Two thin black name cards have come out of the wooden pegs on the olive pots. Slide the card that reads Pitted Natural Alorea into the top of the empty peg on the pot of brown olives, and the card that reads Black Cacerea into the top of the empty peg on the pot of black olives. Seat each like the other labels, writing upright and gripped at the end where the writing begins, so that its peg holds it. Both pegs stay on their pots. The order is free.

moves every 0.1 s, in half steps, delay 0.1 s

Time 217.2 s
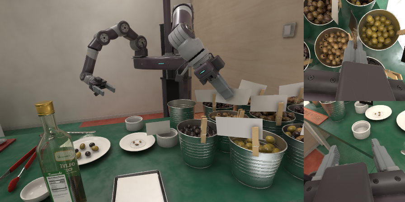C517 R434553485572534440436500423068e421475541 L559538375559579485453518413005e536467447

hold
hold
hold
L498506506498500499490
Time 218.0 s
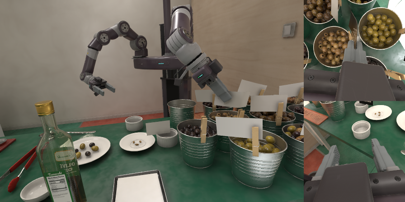C517 R434553485572534440436500423068e421475541 L559541376561578484454518413004e535468447

L500520506
L499520507
L499518507
L500516506498504499500
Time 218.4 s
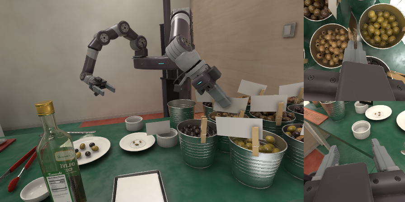C517 R434553485572534440436500423068e421475541 L558546376562577484454518413004e535471447

L502514507496506499500
L501512508496506499500
L499510507498504499500
L500510506498504499500
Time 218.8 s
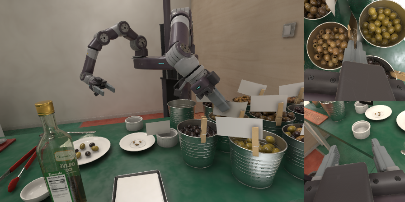C517 R434553485572534440436500423068e421475541 L558550377562576480451517414004e535470447

L502510504497504497500
L502508504
L500506506
L499506504
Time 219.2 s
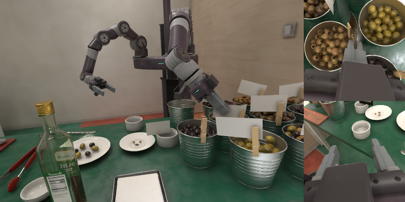C517 R434553485572534440436500423068e421475541 L558552378562575478450517415004e534471447

L500504503
L502498501500500503500
L502492501502502504500
L502490501503502505500
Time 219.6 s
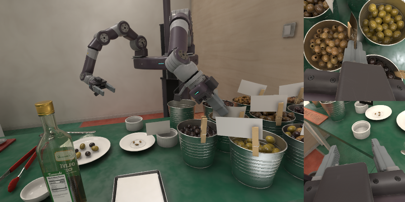C517 R434553485572534440436500423068e421475541 L558553378562575478450517415004e534471447

L503490500
L503492500502500501500
hold
hold
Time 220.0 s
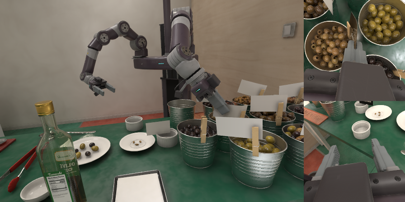C517 R434553485572534440436500423068e421475541 L559552377560577479448517416004e535470447

hold
hold
hold
hold
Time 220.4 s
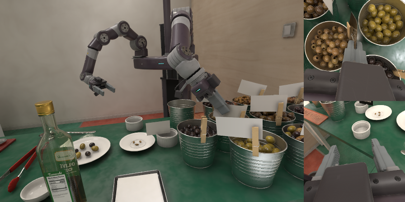C517 R434553485572534440436500423068e421475541 L559552377560577479448517416004e535470447

hold
hold
hold
hold
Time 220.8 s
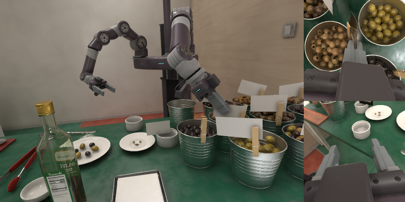C517 R434553485572534440436500423068e421475541 L559552377560577479448517416004e535470447

hold
hold
hold
hold
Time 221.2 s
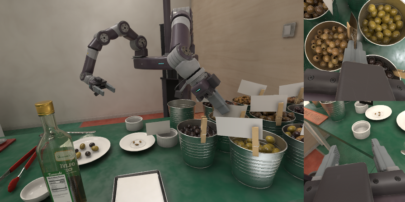C517 R434553485572534440436500423068e421475541 L559552377560577479448517416004e535470447

hold
hold
hold
hold
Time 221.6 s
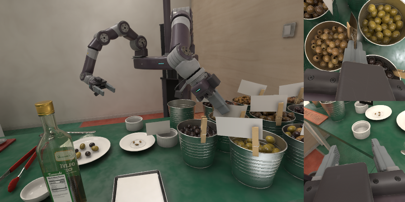C517 R434553485572534440436500423068e421475541 L559552377560577479448517416004e535470447

hold
L502500504
L500502506
L499502504
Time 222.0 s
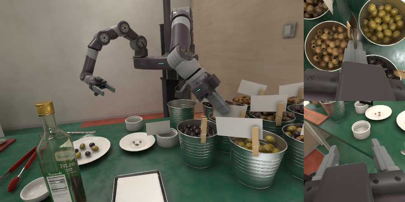C517 R434553485572534440436500423068e421475541 L559552378560577479448517416004e535470447

L500504503
L502504504
L502504504
hold
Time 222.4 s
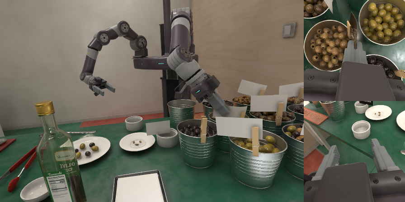C517 R434553485572534440436500423068e421475541 L559553378560577478448517416004e535470447

hold
hold
hold
hold
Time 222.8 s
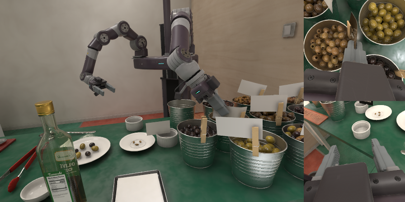C517 R434553485572534440436500423068e421475541 L559553378560577478448517416004e535471447

hold
hold
hold
hold
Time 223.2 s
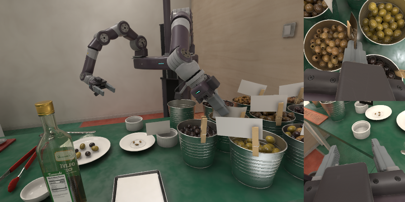C517 R434553485572534440436500423068e421475541 L559553378560577478448517416004e535471447

hold
hold
hold
hold
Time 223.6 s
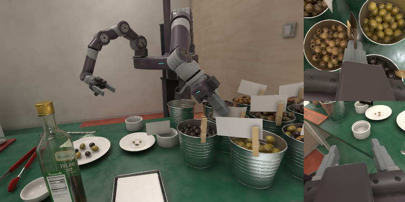C517 R434553485572534440436500423068e421475541 L559553378560577478448517416004e535471447

hold
hold
hold
hold
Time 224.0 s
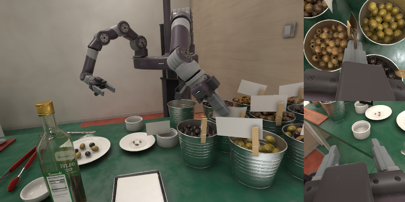C517 R434553485572534440436500423068e421475541 L559553378560577478448517416004e535471447

hold
hold
hold
hold
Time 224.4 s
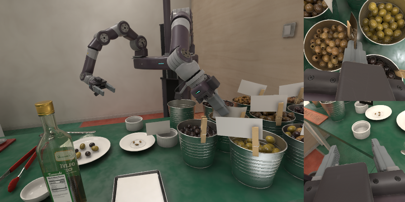C517 R434553485572534440436500423068e421475541 L559553378560577478448517416004e535471447

hold
hold
hold
hold
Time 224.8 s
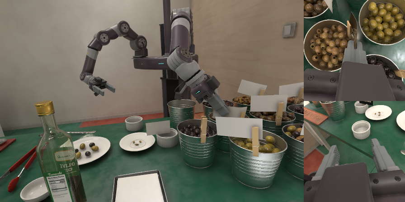C517 R434553485572534440436500423068e421475541 L559553378560577478448517416004e535471447

hold
hold
hold
hold
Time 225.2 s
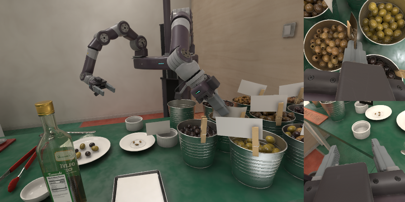C517 R434553485572534440436500423068e421475541 L559553378560577478448517416004e535471447

hold
hold
hold
hold
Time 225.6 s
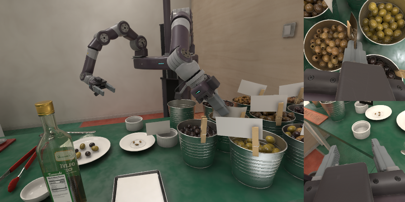C517 R434553485572534440436500423068e421475541 L559553378560577478448517416004e535471447

hold
hold
hold
hold
hold
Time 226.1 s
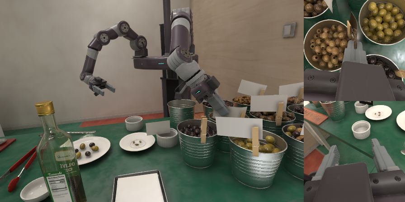C517 R434553485572534440436500423068e421475541 L559553378560577478448517416004e535471447

hold
hold
hold
hold
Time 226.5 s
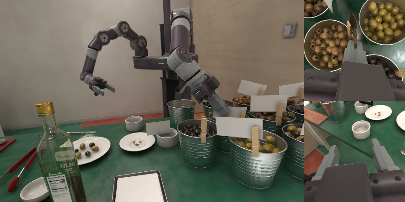C517 R434553485572534440436500423068e421475541 L559553378560577478448517416004e535471447

hold
hold
hold
hold
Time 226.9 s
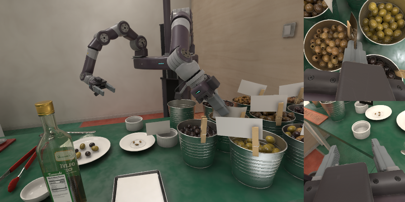C517 R434553485572534440436500423068e421475541 L559553378560577478448517416004e535471447

hold
hold
hold
hold
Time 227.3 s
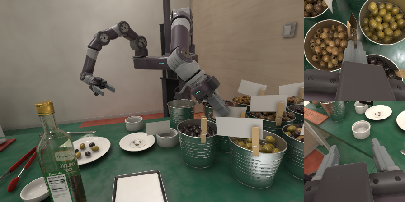C517 R434553485572534440436500423068e421475541 L559553378560577478448517416004e535471447

hold
hold
hold
hold
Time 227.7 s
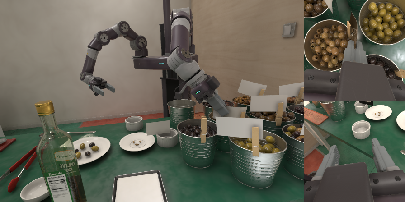C517 R434553485572534440436500423068e421475541 L559553378560577478448517416004e535471447

hold
hold
hold
hold
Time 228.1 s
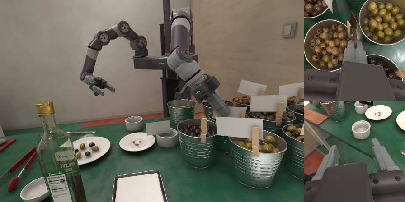C517 R434553485572534440436500423068e421475541 L559553378560577478448517416004e535471447

hold
hold
hold
hold
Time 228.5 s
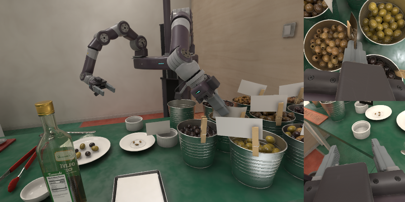C517 R434553485572534440436500423068e421475541 L559553378560577478448517416004e535471447

hold
L500496503
L500494503
L500490503
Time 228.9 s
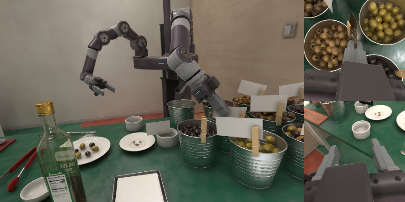C517 R434553485572534440436500423068e421475541 L559553378560577478448517416004e535471447

L500490503
L499490502
L499490502
L500490503
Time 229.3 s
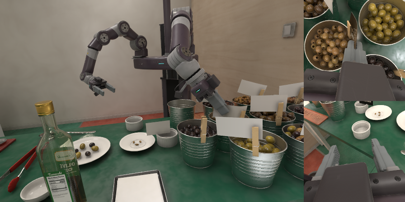C517 R434553485572534440436500423068e421475541 L558552378560577478448517416004e535470447

L502490501
L502490501
L499490502
hold
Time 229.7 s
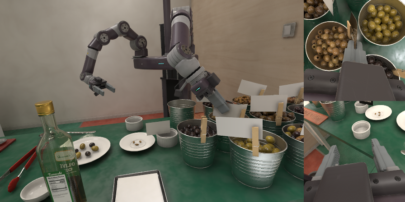C517 R434553485572534440436500423068e421475541 L558551377560577479448517416004e535469447

L502500504
hold
hold
hold
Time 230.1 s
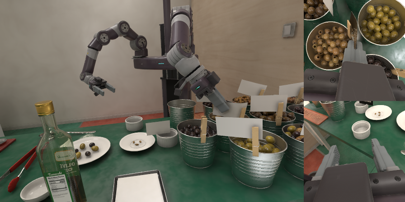C517 R434553485572534440436500423068e421475541 L558550377560577478448517416004e535468447

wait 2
L502498504498500499500
hold
L502496501
hold
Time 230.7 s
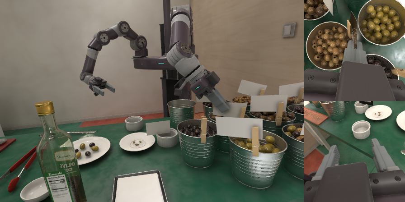C517 R434553485572534440436500423068e421475541 L558550377560577478448516416004e535468447

hold
hold
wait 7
L503496503500500500500
hold
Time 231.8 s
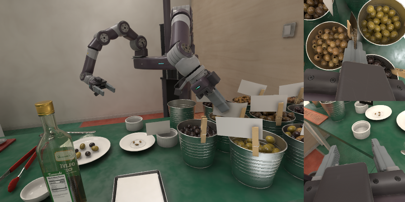C517 R434553485572534440436500423068e421475541 L558550377559577478448516416004e535468447

hold
L500496503
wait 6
L500494503
hold
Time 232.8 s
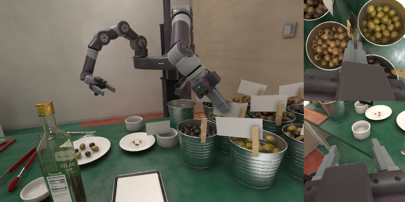C517 R434553485572534440436500423068e421475541 L558550377559578478448516416004e535468447

hold
hold
hold
hold
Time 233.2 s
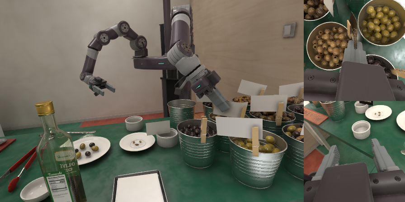C517 R434553485572534440436500423068e421475541 L558549377560577478448516416004e535468447

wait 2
L502494501
L502492501
L502490501
L502490501
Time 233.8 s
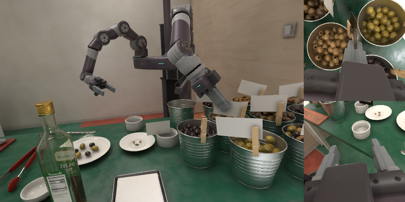C517 R434553485572534440436500423068e421475541 L559549377559577478448516416004e535468447

L500492503
hold
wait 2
L500500503
L500502503
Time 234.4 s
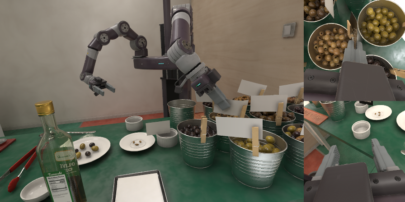C517 R434553485572534440436500423068e421475541 L559548377560577478448516416004e535467448

L500504503
L500504503
L500504503
L500502503
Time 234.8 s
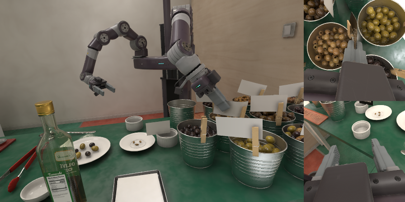C517 R434553485572534440436500423068e421475541 L558549377560577478448517416004e535468447

L500500503
hold
hold
hold
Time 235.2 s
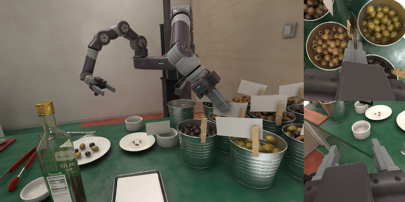C517 R434553485572534440436500423068e421475541 L558550377560577478448516416004e535468447

hold
hold
hold
hold
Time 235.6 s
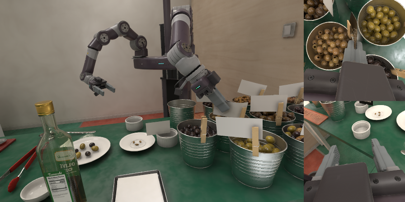C517 R434553485572534440436500423068e421475541 L558550377560577478448516416004e535468447

hold
hold
hold
hold
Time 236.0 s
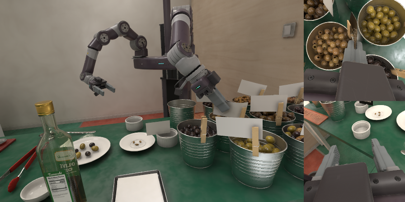C517 R434553485572534440436500423068e421475541 L558549377560577478448516416004e535468447

hold
hold
hold
L502498504500500500509
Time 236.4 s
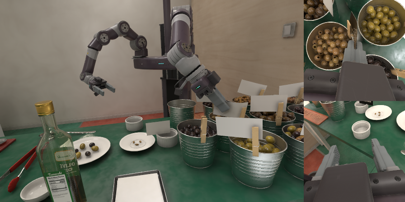C517 R434553485572534440436500423068e421475541 L558549377560577478448516416004e535468447

hold
L500500503500500500509
L500500503500500500509
L500498503500500500509
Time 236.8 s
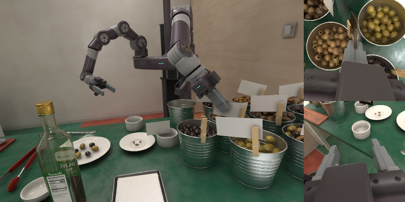C517 R434553485572534440436500423068e421475541 L558550377560577478448517416005e535468447

L502498501500500500509
hold
hold
hold
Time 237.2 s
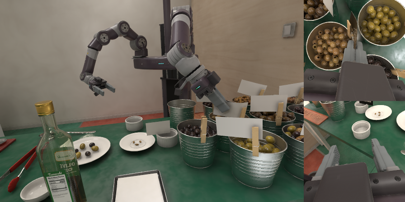C517 R434553485572534440436500423068e421475541 L558550377560577478448517416005e535468447

hold
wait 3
L502500501500500500511
hold
hold
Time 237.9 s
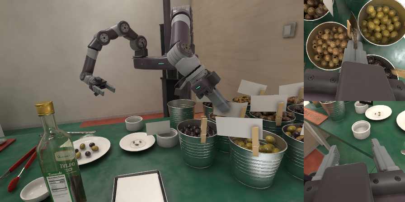C517 R434553485572534440436500423068e421475541 L558550377560577478448517416013e535469447

hold
hold
hold
hold
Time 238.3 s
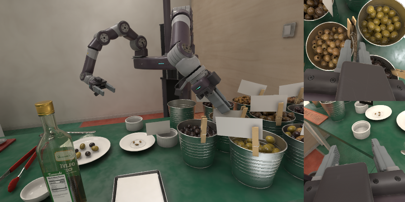C517 R434553485572534440436500423068e421475541 L559550377560577479448517416016e535469447

L499502502500496500500
L499506502500490497500
L497510500500490497500
L498512499500492497500
L500512500500494497500
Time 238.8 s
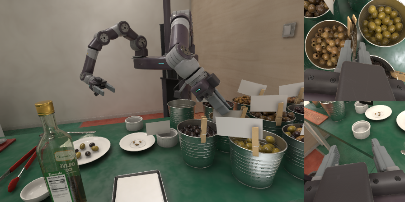C517 R434553485572534440436500423068e421475541 L558552377562577482453518414016e534473446

L500512503500496497500
hold
hold
hold
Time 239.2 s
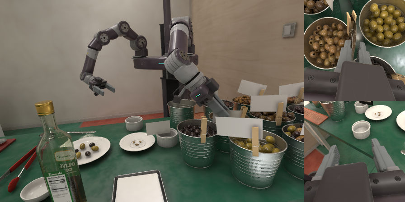C517 R434553485572534440436500423068e421475541 L558554376564576484456519412016e534479446

L500498503500500500491
hold
hold
hold
